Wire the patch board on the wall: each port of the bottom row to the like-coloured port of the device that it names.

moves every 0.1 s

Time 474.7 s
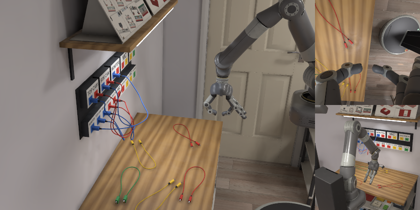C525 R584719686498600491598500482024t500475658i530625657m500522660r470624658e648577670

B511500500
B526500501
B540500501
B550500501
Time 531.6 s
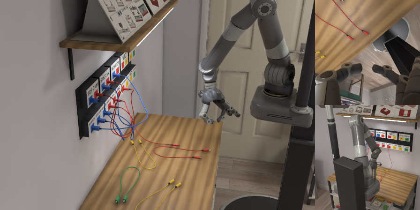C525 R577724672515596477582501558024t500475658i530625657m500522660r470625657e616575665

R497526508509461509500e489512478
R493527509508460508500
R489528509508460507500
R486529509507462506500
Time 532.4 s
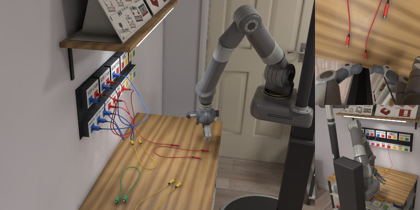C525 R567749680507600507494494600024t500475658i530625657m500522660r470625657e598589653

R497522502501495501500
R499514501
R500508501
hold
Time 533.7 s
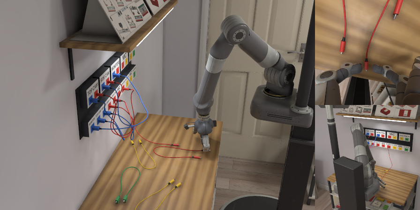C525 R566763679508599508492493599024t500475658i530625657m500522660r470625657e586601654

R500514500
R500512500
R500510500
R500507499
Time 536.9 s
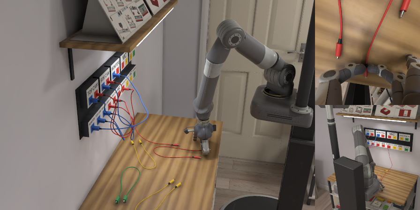C525 R566768679508599508492492599003t500483656i530608670m500509659r470602673e582605654

R500481500i500492505m500472479r500494503
R500476500i500493504r500494503
R501476500
R500481500
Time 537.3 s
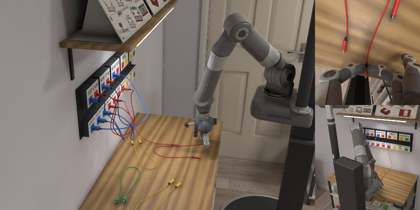C525 R566759679508599508492493599002t500483656i530600674m500509659r470596676e589598653

R500489500i500497501r500498501
R500496500
R500499500
Ri500497501
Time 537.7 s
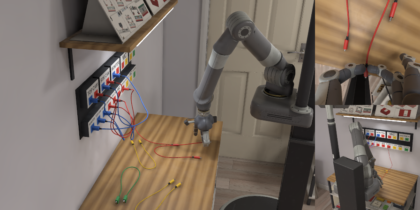C525 R566756679508599508492493599002t500483656i530596676m500509659r470595676e591596652

hold
hold
R500498501
R500495501
R500488500500502500500
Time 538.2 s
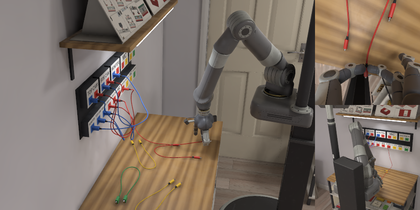C525 R566755679508599508492493599002t500483656i530595676m500509659r470595676e592595652

R498482499499505501500
R494478499496512502500
R491478499494519504500
R487479499491526504500
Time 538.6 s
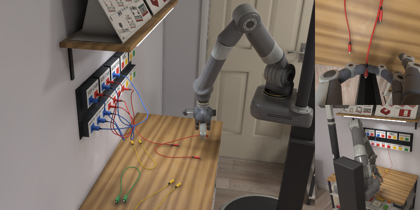C525 R563746678505600501510498599002t500483656i530595676m500509659r470595677e598588656

R485479498489531504500
R483479498488534503500
R483480498487535501500
R483481498485534499500
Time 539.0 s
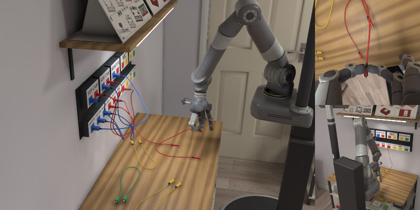C525 R555736677496598480562518576002t500483656i530595676m500509659r470595677e601582667

R482480498485533498500
R482480498484533497500
R483480497483533495500
R483481498483532493500e498499514
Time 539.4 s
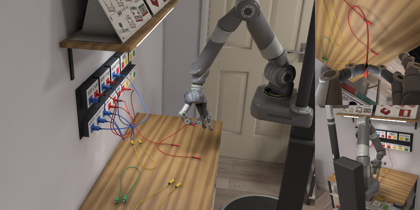C525 R547727675487591462592526530002t500483656i530595676m500509659r470595677e602580676

R483481498482531492500
R483481497481530491500
R483481498480529489500
R483481498479528488500
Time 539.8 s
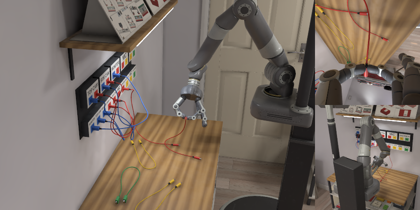C525 R539718674479581445597512480002t500483656i530595676m500509659r470595677e601580682

R483481497479527487500
R483481497479526485500
R484481497478524484500
R483482498477523483500
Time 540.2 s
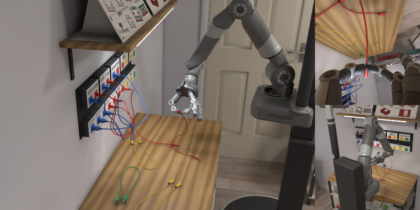C525 R532709672471566431581478445002t500483656i530595676m500509659r470595677e599581689

R483482498476522482500
R483481497475521480500
R483481497475519479500
R482482497475517479500
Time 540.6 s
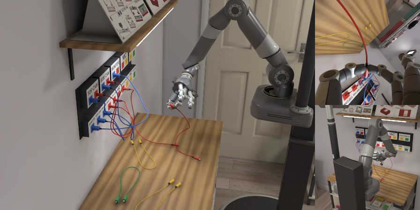C525 R524700670466548419548436441003t500483656i530595676m500509659r470595677e595584697

R483482497475516479500
R482482497475514479500
R480483498476512479500e489513517
R476486500479509481500
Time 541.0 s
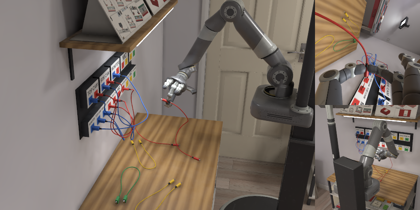C525 R515692669461530413512408463003t500483656i530595676m500509659r470595677e592589705

R471489501483506485500
R465493504488504490500
R460496507492503494500
R456498509t500518489m500472480
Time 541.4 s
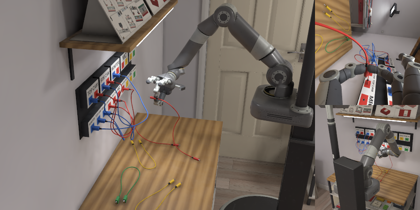C525 R499689671460521411497402479003t500483656i530595676m500509659r470595677e585596711

R454499510
R457500509
R462500508
R470500506
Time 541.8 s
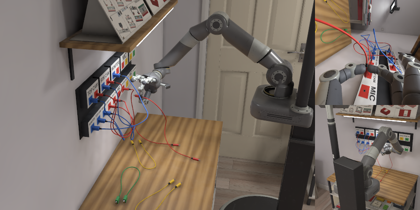C525 R481689675460520411497402479002t500484656i530595676m500509659r470595677e578607714

R478500504500501500500e490513498
R488500502
R495499500
R498499501
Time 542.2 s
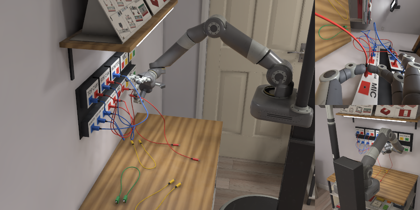C525 R476689676460520411497402479002t500484656i530595676m500509659r470595677e575611714

hold
hold
hold
Rr500496502
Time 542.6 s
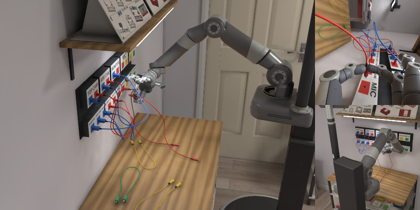C525 R476689676460520411497402479002t500484656i530595676m500509659r470595677e575611714

Rr500496500
Rr500495501
Rr500496501
Rr500493501
hold
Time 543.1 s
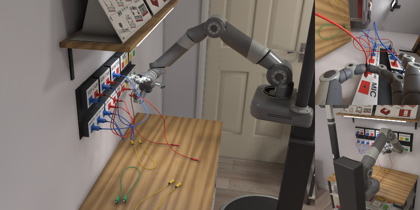C525 R476689676460521411497402479002t500484656i530595676m500509659r470586679e575610714

Rr500494501
Rr500493501
hold
hold
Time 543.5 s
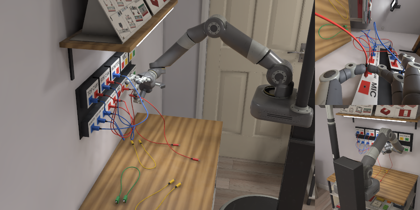C525 R476689676460521411497402479002t500484656i530595676m500509659r470578680e575610714

Rr500494500
Rr500494500
Rr500494500
Rr500494499
Rr500494499
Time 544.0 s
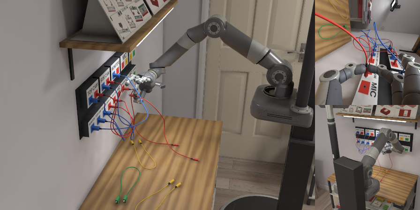C525 R476689676460521411497402479002t500484656i530595676m500509659r470571679e575610714

Rr500494499
hold
hold
hold
R498500501
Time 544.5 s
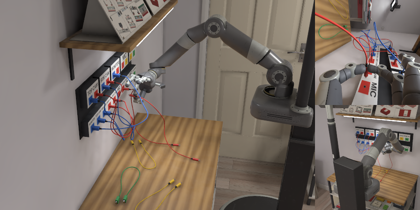C525 R476689676460521411497402479002t500484656i530595676m500509659r470565678e575610714

R495500501500499500500
R490500503
R486501504500498499500
R484500504499498499500
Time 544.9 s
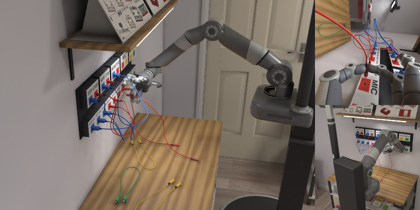C525 R471689677462521410497402479002t500484656i530595676m500509659r470565678e573615715

R485500504
R488500503500499500500
R491500502
R492500502
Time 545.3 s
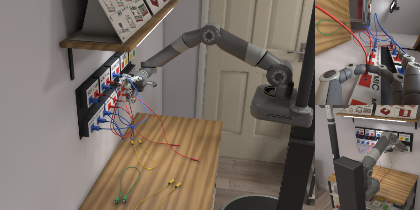C525 R466689679464521409497402479002t500484656i530595676m500509659r470565678e570621716

R493500502
R494499502
R495499503
R497499504
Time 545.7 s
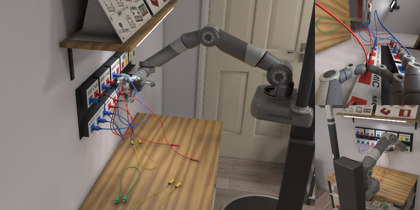C525 R464689679463521409496402479002t500484656i530595676m500509659r470565678e569623716

R499499505
R499499505
R498499505
hold
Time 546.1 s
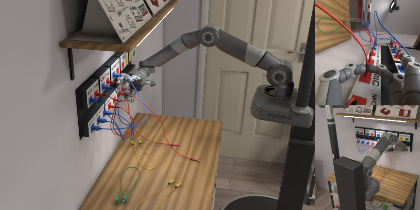C525 R464689680464521409497402479003t500483657i530595676m500509660r470565678e569623717

R498499504
hold
hold
hold
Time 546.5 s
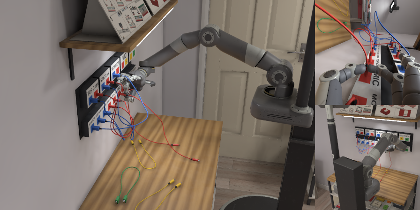C525 R464689680464520409497402479003t500483657i530595676m500509660r470565678e569623717

hold
hold
hold
hold
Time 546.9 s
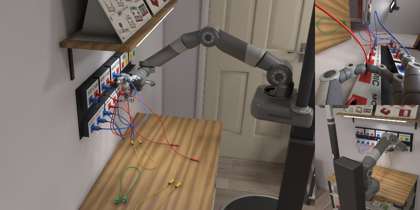C525 R464689680464520409497402479003t500483657i530595676m500510660r470565678e569623717

R497499504
R496499504
R494499504
R492499504
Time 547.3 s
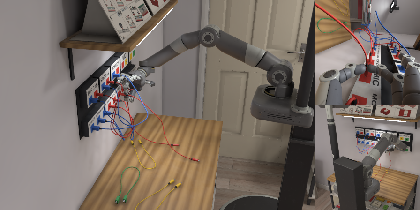C525 R464689680464521409497402479003t500483657i530595676m500510660r470565678e569624717

R491499505
R492499504
hold
hold
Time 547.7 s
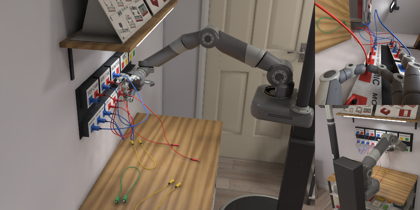C525 R463689680464521409497402479003t500483657i530595676m500510660r470565678e568625717

hold
R493499504
R492499504
hold
R492499505
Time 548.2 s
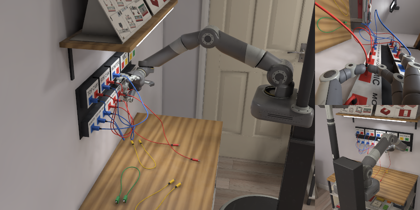C525 R463689680464521409497402479003t500483657i530595676m500510660r470565678e568625717

hold
hold
R492499504
hold
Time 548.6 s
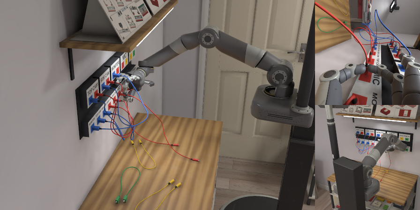C525 R463689680464521409497402479003t500483657i530595676m500510660r470565678e568625717

hold
R497499502
R501499500
R502500500
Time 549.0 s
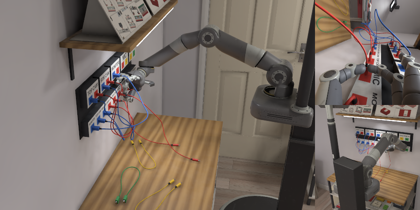C525 R463689680463520409496402479003t500483657i530595676m500510660r470565678e569623717

hold
R501500501500500500500
hold
hold
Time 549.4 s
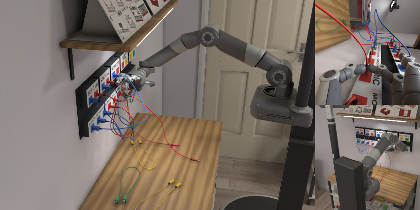C525 R463689680463520409497402480003t500483657i530595676m500510660r470565678e569623717

R500499501
R498499501
R497499502500501500500
R495499503
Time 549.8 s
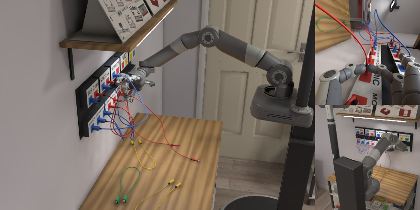C525 R463689680463520409497402479003t500483657i530595676m500510660r470565678e569624717

R493499503500502500500
R491499504
R491499504
R491499505500501501500
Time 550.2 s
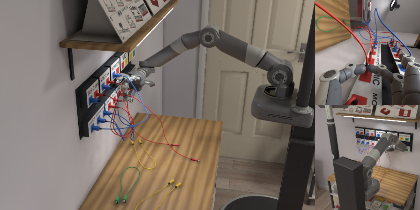C525 R463689680462520410496402479003t500483657i530595676m500510660r470565678e569624717

R491499505
R494499503500501500500
hold
hold
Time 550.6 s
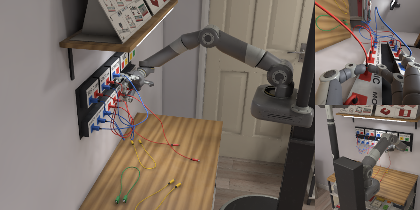C525 R462689680462520410496402479003t500483657i530595676m500510660r470565678e569624717

R498499502
R501500500
R502500500
hold
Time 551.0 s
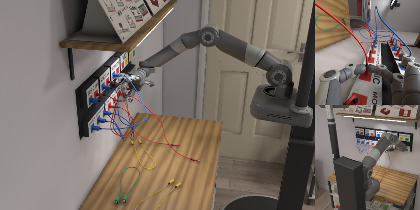C525 R462689680461520410496402480003t500483657i530595676m500510660r470565678e569623717

hold
Rt500495501i500530481m500511499r500554483
Rt500490501m500516499r500550486
Rt500488502m500519499r500545483
